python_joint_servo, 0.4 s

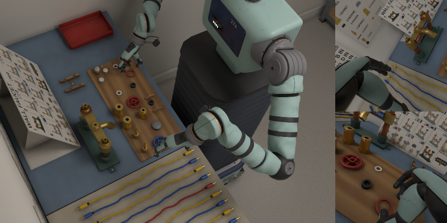R joints -7 55 -34 127 30 -53 76, 308 -212 31, 0 34 -94, 100 1 0, 31, tips 12 10 91, 13 69 91, 5 37 62. L joints 22 49 -5 130 89 -114 60, 410 253 245, 0 0 -100, -94 34 0, 81, tips 13 10 103, 18 -89 104, 3 -90 105. Torso joints 343. Base. Camera 813 695 1458, -32 -40 -86, -86 50 9
right.servo_j([-0.125, 0.957, -0.586, 2.218, 0.525, -0.924, 1.332])
right.gripper.move(0.031)
right.move_thumb(0.012, 0.010, 0.091)
right.move_index(0.013, 0.069, 0.091)
right.move_middle(0.005, 0.037, 0.062)
left.servo_j([0.381, 0.849, -0.081, 2.272, 1.552, -1.984, 1.043])
left.gripper.move(0.081)
left.move_thumb(0.013, 0.010, 0.103)
left.move_index(0.018, -0.089, 0.104)
left.move_middle(0.003, -0.090, 0.105)
torso.move(0.343)
base.move(0.000, 0.000, 0.000)

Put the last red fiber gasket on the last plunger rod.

right.servo_j([-0.129, 0.911, -0.616, 2.120, 0.464, -0.836, 1.282])
